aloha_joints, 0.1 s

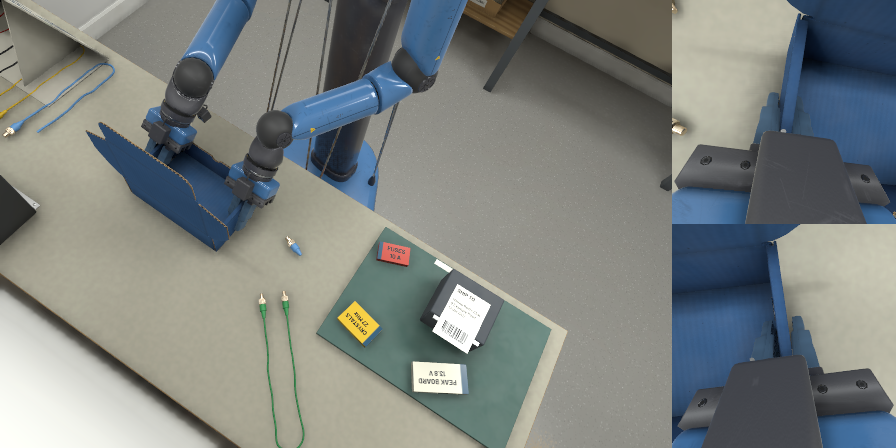R joints -24 -6 96 -21 -57 21, 505 -102 849, 63 -6 -78, 11 -98 16, 20. L joints -21 -10 101 -19 -58 32, 481 125 846, 60 6 -80, 10 -100 0, 14. Torso joints 758. Base. Camera 757 469 1754, -41 -18 -89, -63 77 13
[-0.368, -0.182, 1.757, -0.327, -1.005, 0.563, 0.15, -0.413, -0.109, 1.683, -0.367, -0.994, 0.360, 0.21, 0.758, 0.000, 0.000, 0.000]

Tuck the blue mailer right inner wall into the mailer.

[-0.364, -0.187, 1.744, -0.336, -0.979, 0.570, 0.12, -0.417, -0.100, 1.618, -0.401, -0.950, 0.391, 0.17, 0.756, 0.000, 0.000, 0.000]
